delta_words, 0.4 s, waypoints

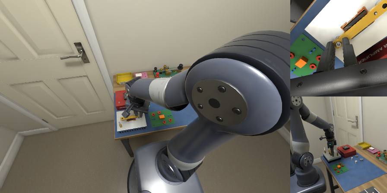R -34 552 294, 0 100 0, -96 0 27, 17. Base. Camera 624, 0 80 60, 100 0 0

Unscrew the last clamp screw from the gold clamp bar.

R right 0 tipaway 0 close 17 B500500500
